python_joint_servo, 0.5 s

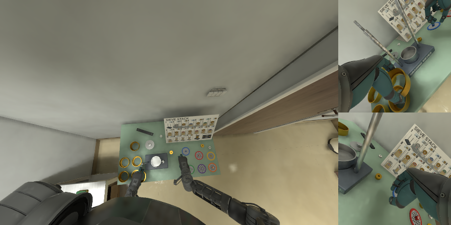R joints 4 31 -87 82 -48 -46 97, 204 -88 858, 9 -3 -100, 92 39 7, 17, tips 15 31 123, 23 63 125, 6 63 124, -10 40 65. L joints -43 30 -49 91 -74 -51 110, 24 184 888, 0 7 -100, -100 -10 0, 75, tips 14 -2 125, 24 -92 126, 6 -92 125, -11 -43 56. Torso joints 709. Base. Head 14 69. Camera 214 14 1847, 35 9 -93, 25 -97 0
right.servo_j([0.064, 0.542, -1.511, 1.431, -0.843, -0.802, 1.693])
right.gripper.move(0.017)
right.move_thumb(0.015, 0.031, 0.123)
right.move_index(0.023, 0.063, 0.125)
right.move_middle(0.006, 0.063, 0.124)
right.move_ring(-0.010, 0.040, 0.065)
left.servo_j([-0.750, 0.527, -0.853, 1.586, -1.287, -0.888, 1.927])
left.gripper.move(0.075)
left.move_thumb(0.014, -0.002, 0.125)
left.move_index(0.024, -0.092, 0.126)
left.move_middle(0.006, -0.092, 0.125)
left.move_ring(-0.011, -0.043, 0.056)
torso.move(0.709)
base.move(0.000, 0.000, 0.000)
head.move(0.248, 1.200)

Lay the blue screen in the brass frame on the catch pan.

right.servo_j([0.157, 0.524, -1.448, 1.313, -0.771, -0.693, 1.715])
right.gripper.move(0.024)
right.move_thumb(0.015, 0.027, 0.124)
right.move_index(0.023, 0.067, 0.125)
right.move_middle(0.006, 0.067, 0.125)
right.move_ring(-0.010, 0.040, 0.066)
left.servo_j([-0.659, 0.268, -0.828, 1.564, -1.177, -0.990, 1.725])
left.gripper.move(0.060)
left.move_thumb(0.015, -0.021, 0.125)
left.move_index(0.023, -0.084, 0.126)
left.move_middle(0.006, -0.081, 0.124)
left.move_ring(-0.011, -0.044, 0.056)
